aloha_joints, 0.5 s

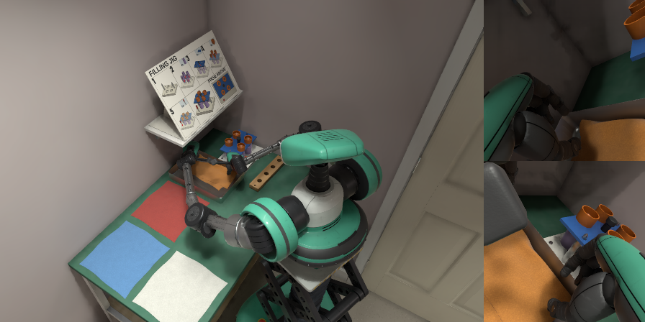R joints 87 18 -99 94 32 -94 120, 562 -18 72, 25 2 -97, 79 -58 19, 19, tips 15 23 125, 15 70 126, 6 44 74, -10 40 66, -21 39 59. L joints 65 19 -55 53 81 -27 -33, 735 46 74, 36 -30 -88, -68 56 -47, 19, tips 15 -23 125, 16 -70 125, 6 -44 74, -10 -40 66, -21 -39 59. Torso joints 242. Base. Camera -395 659 1273, 56 -44 -70, -61 -79 1
[1.135, 0.329, -0.952, 0.930, 1.420, -0.478, -0.571, 0.20, 0.015, -0.023, 0.125, 0.016, -0.070, 0.125, 0.006, -0.044, 0.074, -0.010, -0.040, 0.066, -0.021, -0.039, 0.059, 1.522, 0.311, -1.720, 1.648, 0.564, -1.634, 2.101, 0.20, 0.015, 0.023, 0.125, 0.015, 0.070, 0.126, 0.006, 0.044, 0.074, -0.010, 0.040, 0.066, -0.021, 0.039, 0.059, 0.242, 0.000, 0.000, 0.000]

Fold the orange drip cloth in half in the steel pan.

[1.123, 0.357, -0.941, 0.958, 1.433, -0.490, -0.572, 0.36, 0.015, -0.012, 0.125, 0.014, -0.081, 0.125, 0.006, -0.043, 0.073, -0.010, -0.040, 0.066, -0.021, -0.039, 0.059, 1.520, 0.307, -1.716, 1.647, 0.568, -1.641, 2.105, 0.10, 0.015, 0.028, 0.124, 0.015, 0.065, 0.125, 0.006, 0.044, 0.074, -0.010, 0.040, 0.065, -0.022, 0.040, 0.058, 0.242, 0.000, 0.000, 0.000]
